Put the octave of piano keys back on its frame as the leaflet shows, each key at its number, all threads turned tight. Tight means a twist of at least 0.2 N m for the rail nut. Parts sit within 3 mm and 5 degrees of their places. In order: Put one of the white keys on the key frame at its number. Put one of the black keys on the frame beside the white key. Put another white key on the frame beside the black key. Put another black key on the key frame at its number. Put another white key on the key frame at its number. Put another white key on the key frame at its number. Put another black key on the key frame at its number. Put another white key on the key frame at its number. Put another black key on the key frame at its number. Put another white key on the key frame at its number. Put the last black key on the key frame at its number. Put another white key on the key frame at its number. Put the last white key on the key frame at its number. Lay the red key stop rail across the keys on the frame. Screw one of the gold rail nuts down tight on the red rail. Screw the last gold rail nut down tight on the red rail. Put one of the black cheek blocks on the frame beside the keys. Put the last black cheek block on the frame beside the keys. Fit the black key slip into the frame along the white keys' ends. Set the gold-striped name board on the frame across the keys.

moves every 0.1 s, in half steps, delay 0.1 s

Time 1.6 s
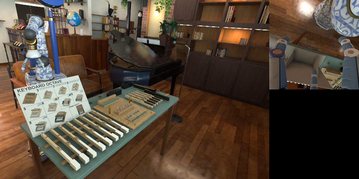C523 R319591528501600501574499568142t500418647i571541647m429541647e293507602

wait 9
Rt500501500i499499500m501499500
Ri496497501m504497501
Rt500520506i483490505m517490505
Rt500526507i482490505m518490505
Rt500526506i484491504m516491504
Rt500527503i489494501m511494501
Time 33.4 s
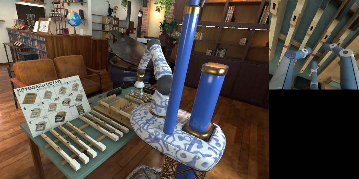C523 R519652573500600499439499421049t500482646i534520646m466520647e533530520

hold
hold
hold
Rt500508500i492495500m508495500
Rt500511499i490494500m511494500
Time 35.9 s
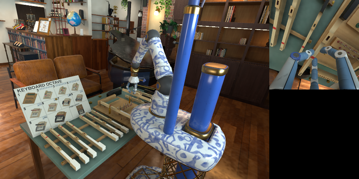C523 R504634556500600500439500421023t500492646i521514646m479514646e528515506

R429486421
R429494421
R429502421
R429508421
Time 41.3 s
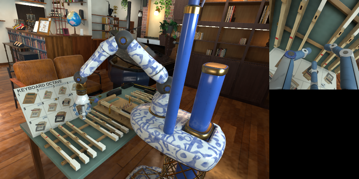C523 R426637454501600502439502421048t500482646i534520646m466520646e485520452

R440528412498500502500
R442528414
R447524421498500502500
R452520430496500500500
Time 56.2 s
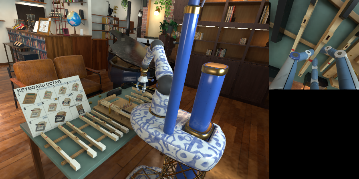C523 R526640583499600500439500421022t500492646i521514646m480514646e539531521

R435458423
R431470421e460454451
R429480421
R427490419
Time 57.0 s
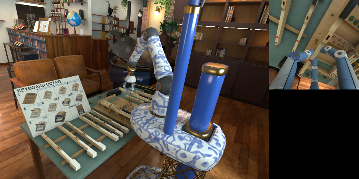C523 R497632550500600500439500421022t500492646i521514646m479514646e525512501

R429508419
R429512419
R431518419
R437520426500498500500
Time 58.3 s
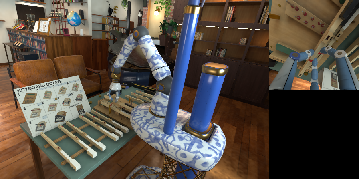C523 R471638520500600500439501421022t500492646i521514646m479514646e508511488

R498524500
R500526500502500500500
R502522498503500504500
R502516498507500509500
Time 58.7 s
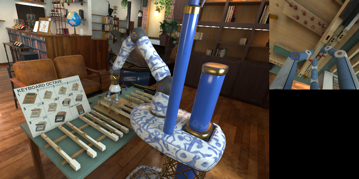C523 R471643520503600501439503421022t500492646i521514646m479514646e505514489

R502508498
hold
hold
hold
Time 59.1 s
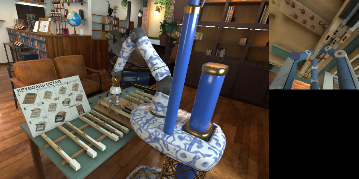C523 R471645520499600504439503421022t500492646i521514646m479514646e505514489

Rt500489500i510506500m490506500
Rt500491498i508505499m492505499
Rt500491498i507504498m493505498
Rt500494500i510506500m489506500
Rt500499502i507503501m493503501
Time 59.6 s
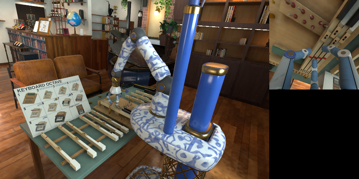C523 R471645520499600504439503421039t500483644i528518645m473518645e505514489

Ri505502502m495501502
hold
Rt500501501i500499501
hold
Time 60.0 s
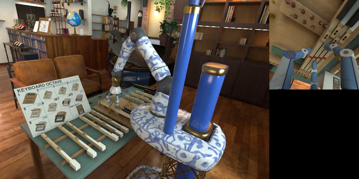C523 R471645520499600504439503421049t500482646i534521646m466520646e505514489

hold
R500488500i499498500
R499474496
R491456479i500499500
R477448459
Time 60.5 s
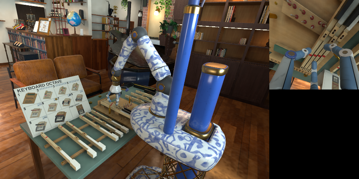C523 R471641519499600504439503421048t500483647i534519647m466520646e506513488

R460462433498500500500i500501500
R448486413496500498500e476494451
R443500404496500498500e466502451
R443506404496500500500e465508457
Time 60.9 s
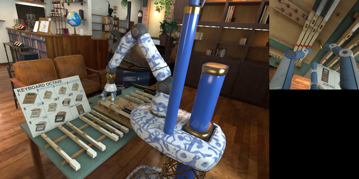C523 R462635504500600503439502421048t500483647i534519647m466520646e505508478

R447524409496500500500
R448540413496500500500
R453546420496500500500
R458540428496500500500
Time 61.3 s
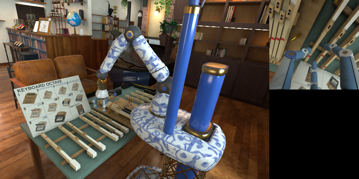C523 R451641485501600501439501421048t500483647i534520647m466520646e496512470

R470528448
R482518470
R494508487
R499502496
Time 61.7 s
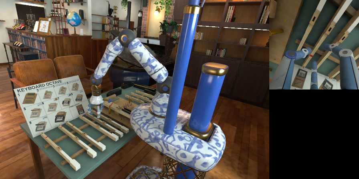C523 R445646476501600500439501421048t500483647i534520647m466520646e489517466

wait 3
R500500500
R500504500
R500510500
R500520500
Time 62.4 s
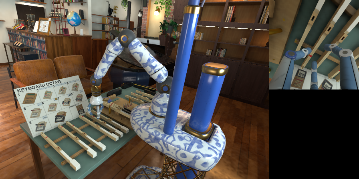C523 R445647475501600500439500421048t500483647i534520647m466520646e489517466

R500528500
R498530500
R500524498
R500516498
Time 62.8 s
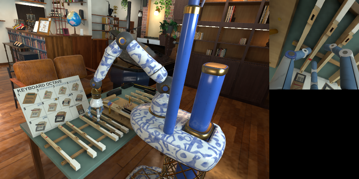C523 R445652475501600500439500421048t500483647i534520647m466520646e486521466

hold
hold
hold
hold
hold
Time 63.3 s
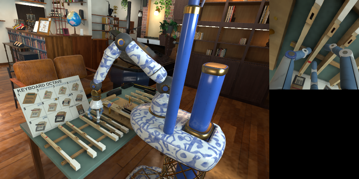C523 R445654475501600500439500421048t500483647i534520647m466520646e485522467

Rt500511499i489494500m510494501
hold
Rm510494500
Rt500504499i496497500
Rt500506498i495495499m506496498
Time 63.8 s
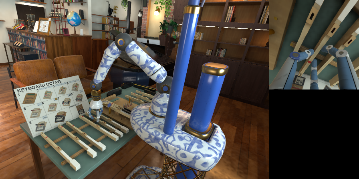C523 R445654475501600500439500421029t500491647i525515647m474516647e485522467

Rt500508497i495494499m507494498
Rt500510495i494493498m507493497
Rt500512494i495492497m506491497
Rt500513492i495491496m504491497
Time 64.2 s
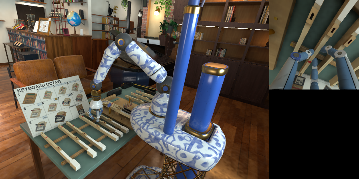C523 R445654475501600500439500421024t500492646i522514647m479514646e485522467

Rt500514492i496490496m503490497
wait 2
R502488500
R501472504
R508452513
R517438528
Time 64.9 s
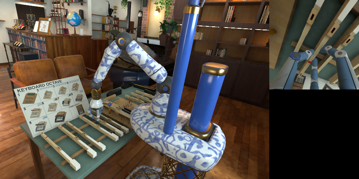C523 R445652475501600500439500421024t500492646i522514646m479514646e486520466

R530436552
R542446572
R548452583
R552456585500502500500
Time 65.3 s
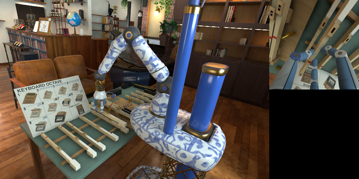C523 R451639485500600500439500421024t500492646i522514646m479514646e496512471

R552466587e541480527
R553480589
R553496591
R553506589
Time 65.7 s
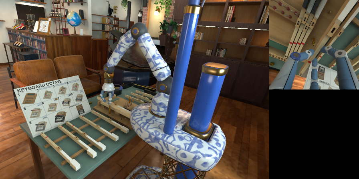C523 R462632503500600499439499421024t500492646i522514646m479514646e506507477

R551514581
R542518570
R525522543
R512522520
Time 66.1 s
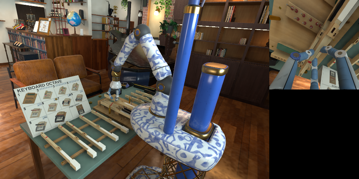C523 R472635520500600499438499421024t500492646i522514646m479514646e510509487

R504514502
hold
hold
R500500500
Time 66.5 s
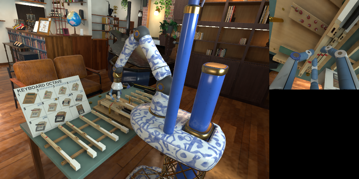C523 R474638523500600499438500421024t500492646i522514646m479514646e510511490

hold
hold
R498506500
R498514500500498498500
R498522500
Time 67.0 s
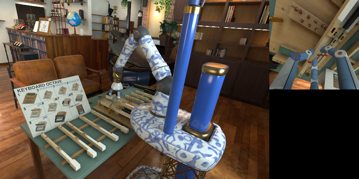C523 R473639523500600500439500421024t500492646i522514646m479514646e509512490

R500526500500500500500
R502522498503500504500
R502516498507500509500
hold
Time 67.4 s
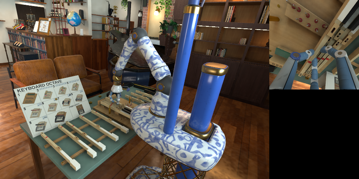C523 R473644522499600501439500421024t500492646i522514646m479514646e507514492

hold
hold
Rt500490499i510506500m490506500
Rt500491498i509505499m491505499
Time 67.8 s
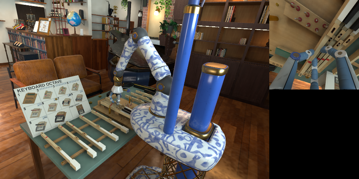C523 R473645522497600503439500421024t500492646i522514646m478514646e507514491

Rt500491498i509505499m491505499
R500500500t500492500i510506500m490506500
Rt500497502i505503501m494503501
Rt500500502i503501501m497501501
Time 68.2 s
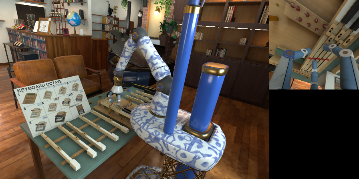C523 R473645522497600503439500421049t500481645i534520646m467520646e507514491

Ri499499501m500499501
hold
Ri499499500
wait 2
R500486498
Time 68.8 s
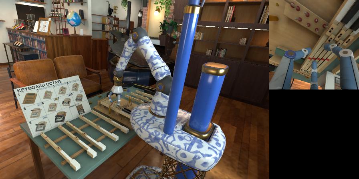C523 R473645522497600503439500421048t500482646i534520647m466520647e507514491

R497472494
R483460472
R464458447
R449468423
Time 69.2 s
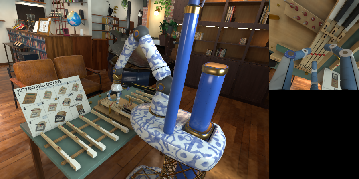C523 R471639519497600503439500421048t500482646i534520647m466520647e509511488

R441482410498500498500
R435490405
R435496403
R436502401498500500500
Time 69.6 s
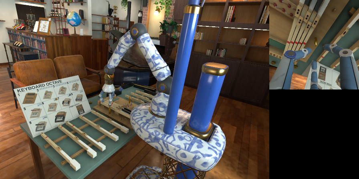C523 R458635500498600503439501421048t500482646i534520647m466520647e504508477

R435506403496500498500e460514451
R435512403
R437516404
R437522406498500500500
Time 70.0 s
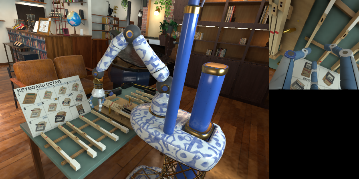C523 R445637480500600501439501421048t500482646i534520647m466520647e496511466

R437526406
R437528406498500500500
R439526406
R444526413498500500500
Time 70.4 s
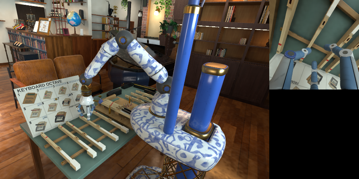C523 R431642460501600501439501421048t500482646i534520647m466520647e486518457

R449524421
R463516443
R478510465498500502500
R490504485
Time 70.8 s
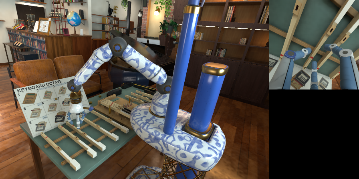C523 R422646445502600500439501421048t500482646i534520647m466520647e479527449

hold
hold
hold
hold
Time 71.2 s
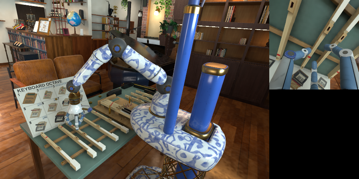C523 R421647444501600499439500421048t500482646i534520647m466520647e478528448

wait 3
R502506500
R502516500
R502526502
R502530502
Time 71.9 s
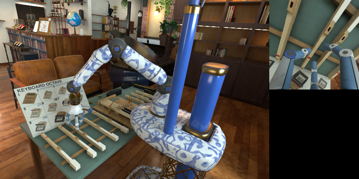C523 R421648444501600499439500421048t500482646i534520647m466520647e478529448

R502526500
R500520498
hold
hold
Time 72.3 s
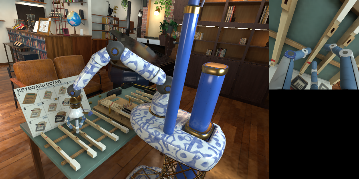C523 R421654444501600499439500421048t500482646i534520647m466520647e476532448

hold
Rt500508500i491494500m508495500
Rt500512499i490494500m511493500
Rt500510499i490494500
Ri495497500
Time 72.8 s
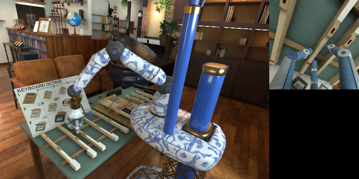C523 R421654444501600499439500421035t500489646i528516647m471517647e476532448

Rt500505499i495496500m505496499
Rt500507498i494495499m506494499
Rt500510497i493493498m507493498
Rt500511495i493492497m507492497
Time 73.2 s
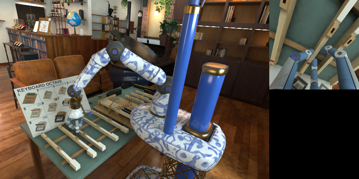C523 R421654444501600499439500421026t500492647i523515647m477515647e476532448

Rt500512493i495491496m506491496
Rt500513492i496490496m505490496
hold
hold
R500488500
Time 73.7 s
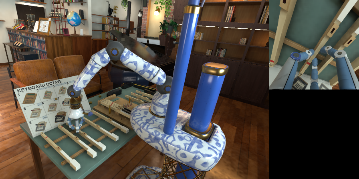C523 R421654444501600499439500421023t500492647i521514646m479514646e476532448

R501472504
R512450518
R524436535
R537440557e541446523
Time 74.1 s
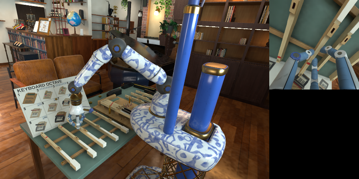C523 R423647447500600499439500421023t500492647i522514646m479514646e478528449

R549452577
R556462587502500498500
R559464590
R561468590
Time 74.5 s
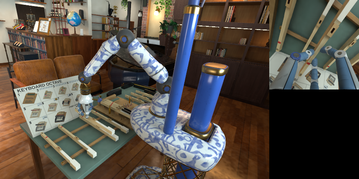C523 R433637463500600500439500421023t500492647i522514646m479514646e487517456

R559472592
R561482592
R561490592
R561494594
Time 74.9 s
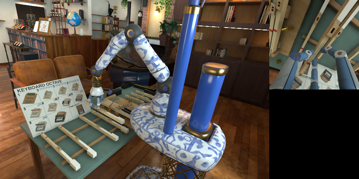C523 R446632482500600500439500421023t500492647i522514646m479514646e497510465

R563496594
R563498594502500498500
R561502592
R561506592
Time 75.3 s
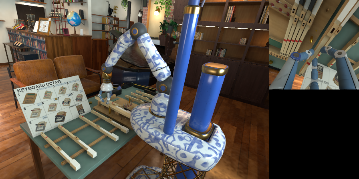C523 R459632501500600500439501421023t500492647i522514646m479514646e504508475

R561512592
R556518583e511512542
R549524573
R534522551
